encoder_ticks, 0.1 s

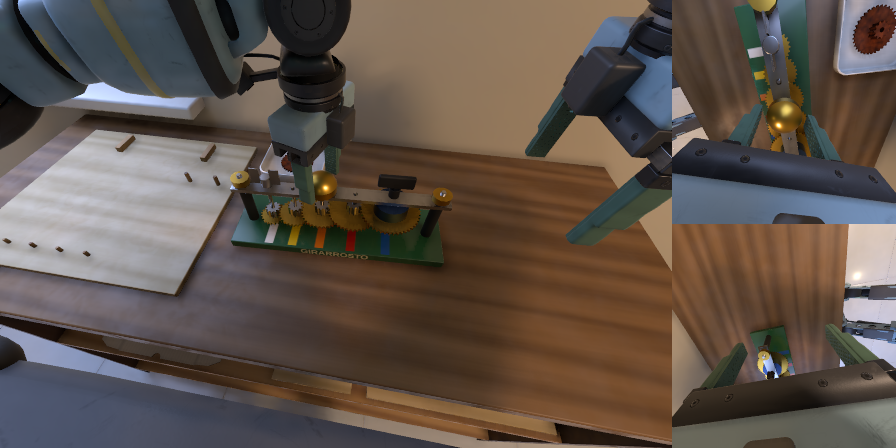R joints 143 41 -82 110 112 -104 -20, 448 -174 1007, 0 1 -100, -100 -5 0, 110. L joints 134 26 -87 98 100 -95 -36, 503 82 922, 0 -1 -100, 94 -34 0, 59. Torso joints 303. Base. Head 9 52. Camera 220 12 1196, 60 10 -79, 16 -99 0
3674,2517,1120,3302,3318,866,1822,110,3570,2340,1059,3168,3190,964,1637,59,303,0,0,2048,2155,2644

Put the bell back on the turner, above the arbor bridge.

3674,2517,1120,3302,3318,866,1822,110,3584,2336,1072,3158,3204,947,1634,59,303,0,0,2048,2153,2644
